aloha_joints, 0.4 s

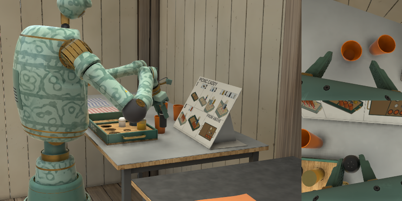R joints 44 36 -48 122 76 -116 81, 469 -149 131, 42 12 -90, 28 -96 0, 33. L joints 49 36 -36 87 59 -90 59, 635 313 127, 56 5 -82, 9 -100 0, 85. Torso joints 340. Base. Camera -282 -1869 556, 37 91 -19, 93 -37 0
[0.857, 0.634, -0.629, 1.521, 1.034, -1.571, 1.031, 0.77, 0.770, 0.622, -0.838, 2.132, 1.328, -2.032, 1.420, 0.30, 0.340, 0.000, 0.000, 0.000]

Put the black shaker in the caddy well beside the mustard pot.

[0.857, 0.634, -0.629, 1.522, 1.034, -1.571, 1.031, 0.77, 0.776, 0.575, -0.955, 2.303, 1.381, -2.171, 1.592, 0.25, 0.340, 0.000, 0.000, 0.000]
